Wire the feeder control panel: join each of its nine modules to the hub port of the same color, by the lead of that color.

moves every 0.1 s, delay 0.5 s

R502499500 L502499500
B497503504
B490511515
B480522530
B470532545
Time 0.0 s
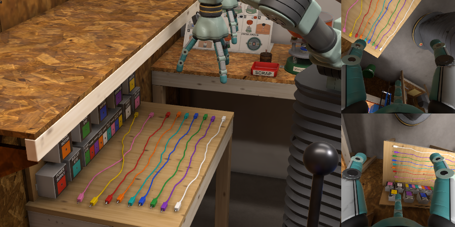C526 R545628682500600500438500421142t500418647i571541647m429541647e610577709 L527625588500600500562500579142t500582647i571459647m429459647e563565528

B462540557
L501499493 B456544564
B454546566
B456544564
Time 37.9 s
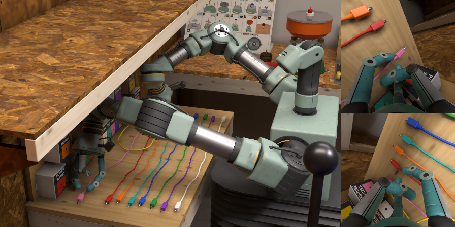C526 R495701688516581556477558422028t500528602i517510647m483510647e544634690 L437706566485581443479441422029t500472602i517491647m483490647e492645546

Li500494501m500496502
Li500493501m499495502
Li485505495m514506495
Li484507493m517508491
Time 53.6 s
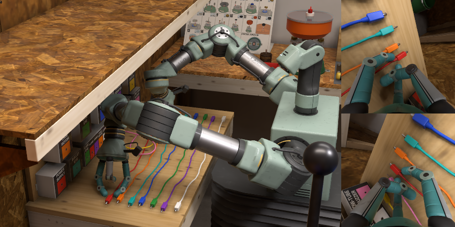C526 R496707693513581557482559421027t500528602i516508646m484508646e545638695 L457707563493581442490442419027t500472602i516492646m484492646e493641537

Lm514507492
Ri501500500m499500500 L501499500i493502496
Li494499498m508501496
Rm498500501
Ri502503501
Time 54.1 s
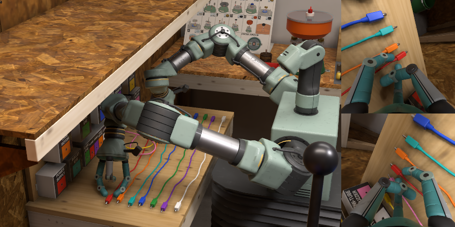C526 R496707693513581557482559421028t500528602i516510647m484510646e545638695 L457708563493581442490442419019t500471602i510493645m490494645e493641537

Ri502506502m497504503 Lt500500498i494499498m508502496
Ri502508503m496507504
hold
hold
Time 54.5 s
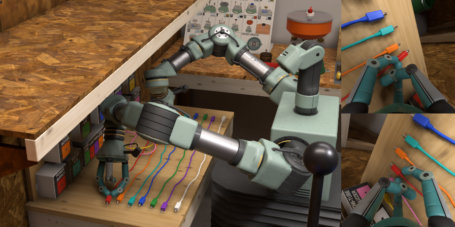C526 R496707693513581557482559421026t500528602i516507646m484508645e545638695 L457708562493581442490442419014t500472602i507496643m493497643e493641537

Ri500502500m499502500
Ri500503500m498503500
Ri501504500m497505500
Ri490498501m509498500
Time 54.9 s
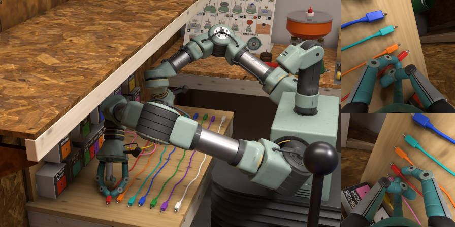C526 R496707693513581557482559421026t500528602i516508646m485508646e545638695 L457708562493581442490442419014t500472601i507496643m493496643e493641537

Ri484494494m516493493
Ri487495494
Ri495499497m508497495
Ri496502499m506500497
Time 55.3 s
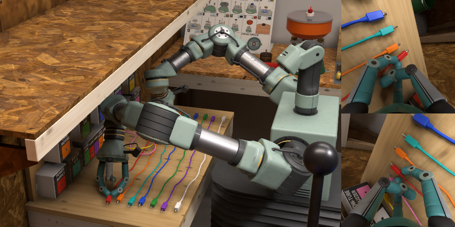C526 R496707693513581557482559421026t500528602i516508646m484508646e545638695 L457708563493581442490442419014t500472600i507496643m493496643e493641537

hold
Rt500500499i495501499
Rt500500498i496500499m505499498
hold
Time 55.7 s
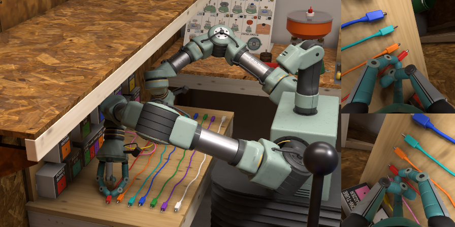C526 R496708693513581557482559421015t500528602i509503644m492503643e545638695 L457708563493581442490442419014t500472601i507496643m493496643e493641537

Rm504499498
hold
hold
R501494498500498500500 L501497500500503500500
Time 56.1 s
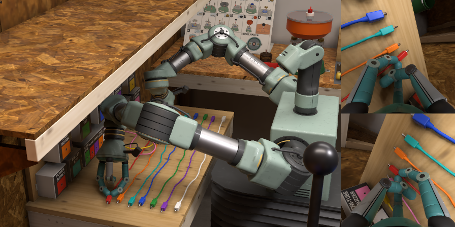C526 R496708693513581557482559421015t500528602i509504645m492504643e545638695 L457708563493581442490442419014t500472600i507496643m493496643e493641537

R500488495500496500500 L501494501500507500500
R501478486499491501500 L502489503501514499500
R503471476499487501500t500501502i495499498m505498497 L502485504501519499500
R509470459498481502500t500500499i493498497m508497496 L502481505502524498500
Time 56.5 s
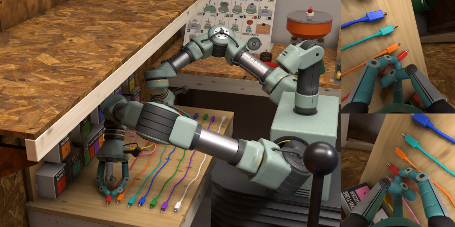C526 R496708693513581557482559421015t500528600i509504645m492504643e545638695 L457708563493581442490442419014t500472601i507496643m493496643e493641537

R514473445498477502500i492497497m510496495 L501480505501527498500
R518477432498474502500t500500499i491498496 L498480503502529498500
R519480426498473502500 L495482501502530498500
R515483423498473502500t500500501 L491484498502530498500
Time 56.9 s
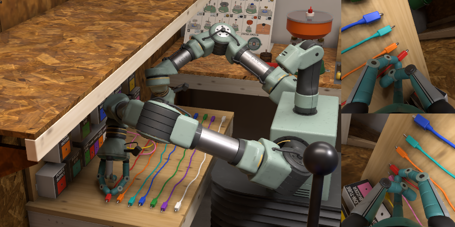C526 R496703690508581557488558419014t500528601i508504645m492504643e547634694 L457706564487582444479443421014t500472600i507496643m493496643e494638535

R508486422497472501500 L488486496501530498500
R497491422497472501500 L487487495501530499500
R487495423497472501500 L486489494501530499500
R477499427497472502500 L486491493502530498500
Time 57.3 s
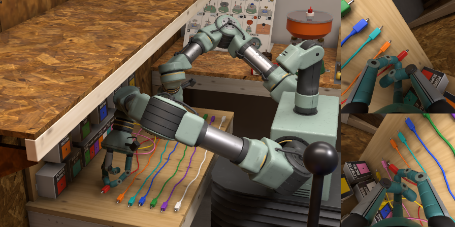C526 R500695670490582556509556418013t500528600i508502645m493502643e549627689 L456700565472583452454445430014t500472600i507496643m493496643e498634529

R468501433497472502500 L485494493502530498500
R456504445497471502500 L484497493502530498500
R444507457497471502500 L484500494501530499500
R435510468497471502500 L484502495501530499500
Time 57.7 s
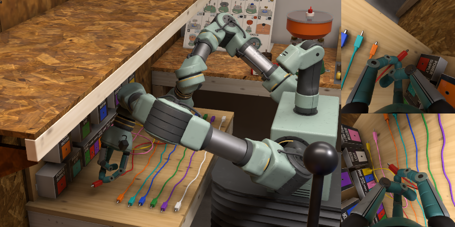C526 R500692644472584548534555424013t500528601i508502645m493502643e544624677 L451696564459585465432447449014t500472601i507496643m493496643e500633520

R430511475497472503500 L484504496501530498500
R431511479497473503500 L483505497502530498500
R435511483497475503500 L484505499502530498500
R446512490497479503500 L485506502502528499500
